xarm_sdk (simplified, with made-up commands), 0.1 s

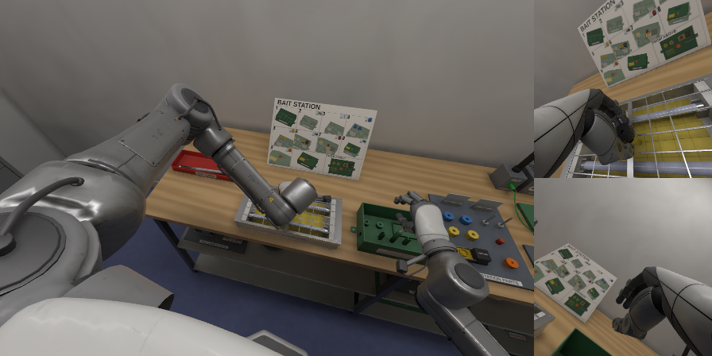R 608 -182 213, 67 22 -71, 67 22 71, 25, tips 15 30 134, 26 71 136, 7 71 136, -11 44 71. L 582 135 80, -1 -2 -100, -84 -55 2, 36, tips 14 -25 134, 26 -76 135, 7 -76 135, -11 -44 71. Base. Head 24 49. Camera 127 30 761, 60 26 -75, 40 -92 0
right.set_servo_cartesian([608.5, -181.6, 212.5, 135.1, -0.1, 107.9])
right.set_gripper_position(205)
right.move_thumb(15.2, 30.2, 134.2)
right.move_index(25.9, 71.4, 135.5)
right.move_middle(7.0, 71.5, 135.6)
right.move_ring(-10.9, 43.8, 71.5)
left.set_servo_cartesian([581.9, 135.1, 80.3, 178.7, -0.7, -56.7])
left.set_gripper_position(292)
left.move_thumb(14.3, -24.5, 133.9)
left.move_index(25.8, -76.3, 135.4)
left.move_middle(7.2, -76.3, 135.1)
left.move_ring(-10.6, -43.7, 71.0)
base.move(0.0, 0.0, 0.0)
head.move(23.6, 48.8)

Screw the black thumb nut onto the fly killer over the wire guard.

right.set_servo_cartesian([608.4, -182.2, 212.4, 135.1, -0.1, 108.0])
right.set_gripper_position(203)
right.move_thumb(15.4, 30.1, 133.5)
right.move_middle(7.0, 71.6, 135.6)
right.move_ring(-10.6, 44.0, 71.0)
left.set_servo_cartesian([580.4, 134.5, 80.9, 179.4, 0.2, -51.9])
left.set_gripper_position(286)
left.move_thumb(14.3, -24.2, 133.9)
left.move_ring(-10.6, -43.7, 71.1)
